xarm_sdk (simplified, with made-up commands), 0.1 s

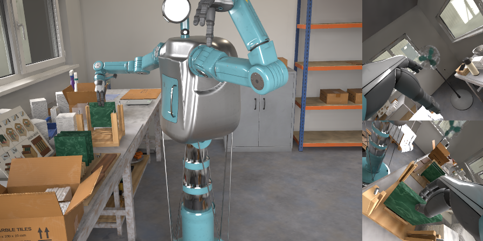R 322 -612 209, 0 0 -100, 38 93 0, 9, tips 15 36 123, 23 60 125, 6 60 124. L 216 563 631, 40 33 -86, -57 -64 -51, 96, tips 15 12 123, 21 -106 124, 4 -106 125. Base. Camera 630 1431 666, -35 -90 -27, -93 37 -3
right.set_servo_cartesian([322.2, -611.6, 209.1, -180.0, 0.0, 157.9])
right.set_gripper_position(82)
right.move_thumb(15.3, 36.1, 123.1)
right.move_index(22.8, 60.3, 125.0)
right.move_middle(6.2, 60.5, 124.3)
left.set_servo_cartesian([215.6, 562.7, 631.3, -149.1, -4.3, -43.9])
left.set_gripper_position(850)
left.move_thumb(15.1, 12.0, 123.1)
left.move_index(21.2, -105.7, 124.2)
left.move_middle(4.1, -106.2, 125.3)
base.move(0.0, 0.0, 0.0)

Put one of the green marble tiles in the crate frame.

right.set_servo_cartesian([321.2, -609.6, 209.1, -179.9, 0.0, 157.8])
right.set_gripper_position(0)
right.move_thumb(18.4, 61.3, 111.8)
right.move_index(21.0, 46.5, 119.8)
right.move_middle(5.5, 48.8, 118.7)
left.set_servo_cartesian([215.2, 563.5, 631.0, -149.1, -4.3, -43.9])
left.move_thumb(15.1, 11.9, 123.1)
base.move(-0.3, -0.1, 0.0)
